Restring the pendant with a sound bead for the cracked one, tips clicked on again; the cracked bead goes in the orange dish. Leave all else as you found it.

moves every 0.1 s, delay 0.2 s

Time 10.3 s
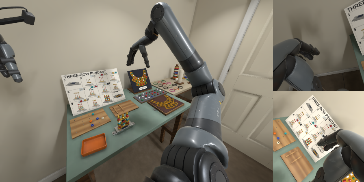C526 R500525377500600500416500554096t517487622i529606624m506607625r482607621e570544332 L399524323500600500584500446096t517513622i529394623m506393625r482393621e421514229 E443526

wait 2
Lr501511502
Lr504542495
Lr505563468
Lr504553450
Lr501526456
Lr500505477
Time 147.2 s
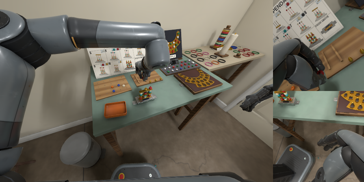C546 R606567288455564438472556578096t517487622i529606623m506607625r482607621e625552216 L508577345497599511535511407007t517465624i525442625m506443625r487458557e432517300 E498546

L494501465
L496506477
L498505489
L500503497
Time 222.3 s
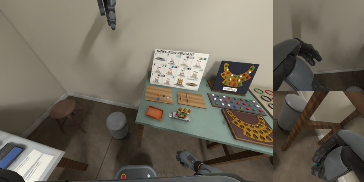C546 R573695271500600500454500589007t517534623i524556624m506559624r487542559e588593181 L474523366500600500525500403063t516493623i527414625m506414624r487460566e416508289 E498546

R500478500e500479499 L500478499e500479500
R500479500e500479500 L500479499e500479500
R500480500e500480500 L500480500e500479500
R500479500e500479500 L500480500e500480500
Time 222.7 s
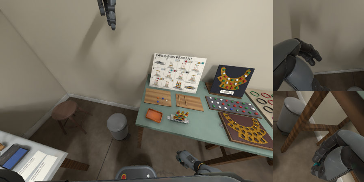C546 R573695271500600500454500589007t517534623i524556624m506559624r487542559e588593181 L474522366500600500525500403063t516493623i527414625m506414624r487460566e416508289 E498546

R500480500e500479500 L500480500e500480500
R500479500e500479500 L500479500e500479500
R500480500e500479500 L500479500e500479500
R500479500e500479500 L500479500e500479500
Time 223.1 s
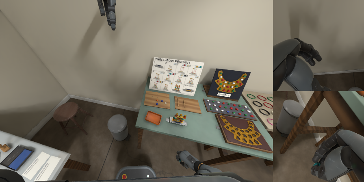C546 R573695271500600500454500589007t517534623i524556624m506559624r487542559e588593181 L474523366500600500525500403063t516493623i527414625m506414624r487460566e416508289 E498546

R500479500e500479500 L500479500e500479500
R500479500e500479500 L500479500e500479500
R500478500e500478500 L500478500e500479500
R500478500e500478500 L500478500e500479500
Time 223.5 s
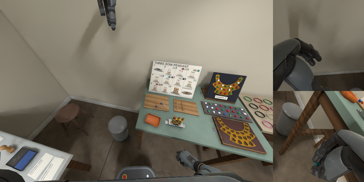C546 R573695271500600500454500589007t517534623i524556624m506559624r487542559e588593181 L474523366500600500525500403063t516493623i527414625m506414624r487460566e416508289 E498546

R500479499e500478500 L500479500e500479500
R500479499e500479500 L500479500e500479500
R500480500e500479500 L500480500e500479500
R500480500e500480500 L500480499e499479500
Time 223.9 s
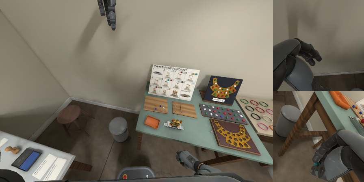C546 R573695270500600500454500589007t517534623i524556624m506559624r487542559e588593181 L474523366500600500525500403063t516493623i527414625m506414624r487460566e416508289 E498546

R500481500e500480501 L500481500e499480500
R500484500e500482502 L499484500e498481500
R499488500e500486502 L499488500e498485500
R500492500e500491501 L500492500e499491500
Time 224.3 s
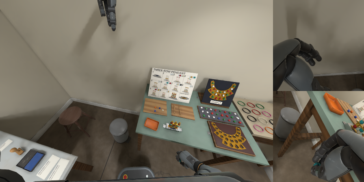C546 R573696271500600500454500589007t517534623i524556624m506559624r487542559e588593181 L474524366500600500525500403063t516493623i527414625m506414624r487460566e416509289 E498546

Re500496500
hold
hold
hold
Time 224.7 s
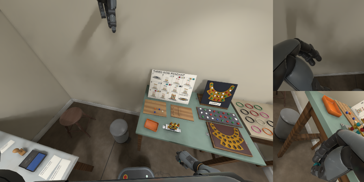C546 R573697271500600500454500589007t517534623i524556624m506559624r487542559e588594182 L474525366500600500525500403063t516493623i527414625m506414624r487460566e415509289 E498546

R494490504500502500500
R489481508500504500500
R486475511500505499500
R484472513500506499500
R482473516499507500500
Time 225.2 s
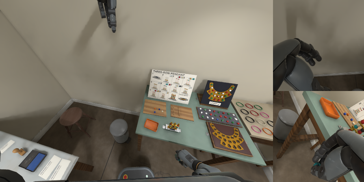C546 R570692273500600500457500590007t517534623i524556624m506559624r487542559e581595179 L474525366500600500525500403063t516493623i527414625m506414624r487460566e415509289 E498546

R480477519499507500500
R475484525500508500500
R472490530500509500500e470523514
R470494533500509500500e485524519
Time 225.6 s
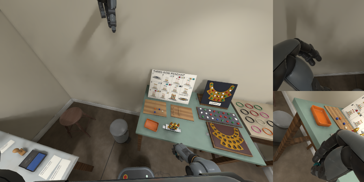C546 R562681281500600500467501594007t517534623i524556624m506559624r487542558e566601178 L474525366500600500525500403063t516493623i527414625m506414624r487460566e416509289 E498546

R469497533500508500500e494524523
R471499534500508500500e497524526
R473500536501509500500e500523530
R475501537501508500500e504523534
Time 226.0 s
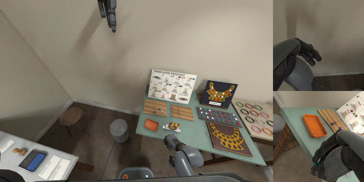C546 R549679294500600499479501598007t517534623i524556624m506559624r487542558e562611188 L474524366500600500525500403063t516493623i527414625m506414624r487460566e416509289 E498546

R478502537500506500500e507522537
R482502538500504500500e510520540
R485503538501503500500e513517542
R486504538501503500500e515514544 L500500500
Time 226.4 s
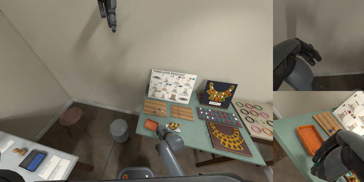C546 R538680311500600499489501599007t517534623i524556624m506559624r487542558e564621204 L474524366500600500525500403063t516493623i527414625m506414624r487460566e416509289 E498546

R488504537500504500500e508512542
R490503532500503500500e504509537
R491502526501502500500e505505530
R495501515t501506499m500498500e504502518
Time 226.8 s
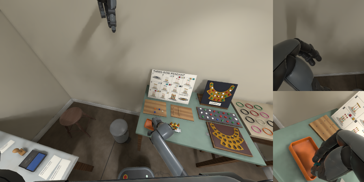C546 R532682326501600499495501600007t517534623i524556624m506559624r487542558e567626222 L474525366500600500525500403063t516493623i527414625m506414624r487460566e415509289 E498546

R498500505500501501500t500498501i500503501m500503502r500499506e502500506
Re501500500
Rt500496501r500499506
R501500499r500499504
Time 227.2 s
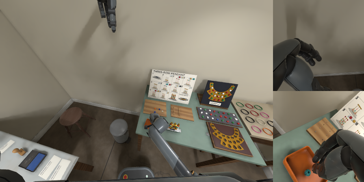C546 R530683332500600499496501600002t517538623i524557624m506557624r487541561e569627227 L474525366500600500525500403063t516493623i527414625m506414624r487460566e416509289 E498546

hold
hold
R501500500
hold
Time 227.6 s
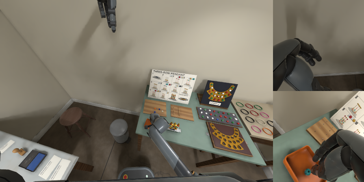C546 R531682332500600500496500600006t517535624i525558625m506558624r487540567e569627227 L474524366500600500525500403063t516493623i527414625m506414624r487460566e416509289 E498546

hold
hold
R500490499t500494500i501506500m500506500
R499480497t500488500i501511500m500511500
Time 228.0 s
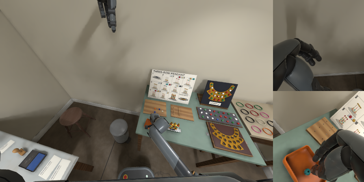C546 R531683332500600500496500600006t517535624i525558625m506558624r487540567e569627227 L474524366500600500525500403063t516493623i527414625m506414624r487460566e416509289 E498546

R499472492t500484500i501516500m500516500
R498467487t500482500i502517500m500518500
R497465483t500482500i502518500m500518500
R497466480t500484500i501515500m500515500
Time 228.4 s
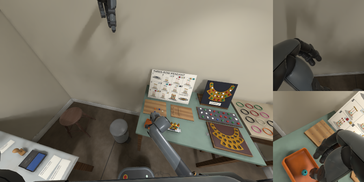C546 R531673329500600500497500600032t517523624i526571625m506571624r487540567e570626224 L474525366500600500525500403063t516493623i527414625m506414624r487460566e416509289 E498546

R497472481t500490500i501509500
R497479486
R499489493
R500496498
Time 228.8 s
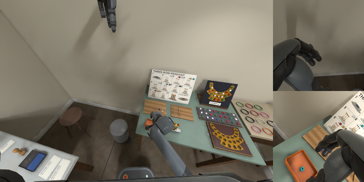C546 R529659321500600500497500600067t517505624i527588625m506589624r487540567e570625218 L474524366500600500525500403063t516493623i527414625m506414624r487460566e416509289 E498546

hold
hold
hold
hold
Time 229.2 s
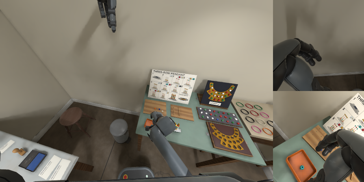C546 R529658321500600500497500600068t517505624i527588625m506589624r487540567e570625218 L474524366500600500525500403063t516493623i527414625m506414624r487460566e416509289 E498546

R499500500
R498500500
hold
hold
hold
